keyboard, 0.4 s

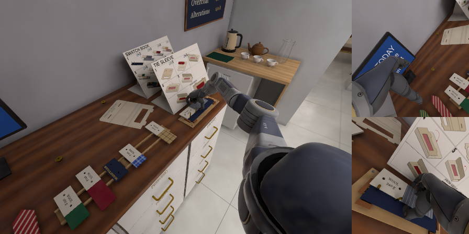R 110 572 697, 1 100 -1, -77 1 64, 40, tips 15 9 116, 15 83 116, 6 44 74, -10 40 66, -21 40 59. L -477 231 215, 0 100 0, 52 0 -86, 96, tips 15 12 123, 21 -106 124, 4 -106 125, -13 -107 122, -28 -104 102. Base. Head -31 43. Camera 592, 0 68 73, 100 0 0

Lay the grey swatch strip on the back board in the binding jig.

R> f1 w1 x8 thumb 1 2 1 index 0 -2 1 ring 0 0 -1 L> d1 w1
